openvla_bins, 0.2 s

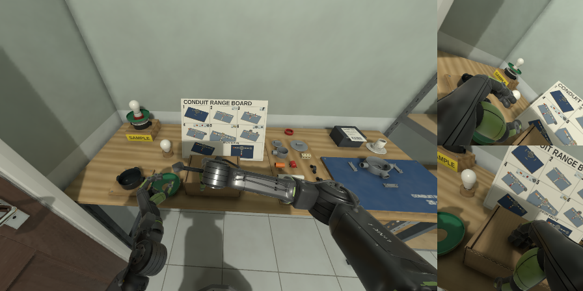R -60 129 622, -22 68 70, 5 -71 70, 68, tips 15 5 124, 21 88 125, 4 88 125, -12 89 121, -27 88 109. L -183 118 541, 37 -48 80, 91 37 -21, 29, tips 15 -25 124, 23 -69 125, 7 -69 125, -10 -40 66, -21 -39 60. Base. Camera 1432, 0 -75 -67

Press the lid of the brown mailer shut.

128 123 124 128 128 128 185 128 127 128 128 129 128 128 131 128 128 130 128 128 130 128 128 128 128 128 128 128 77 128 128 128 128 128 128 128 128 128 128 128 128 128 128 128 128 128 128
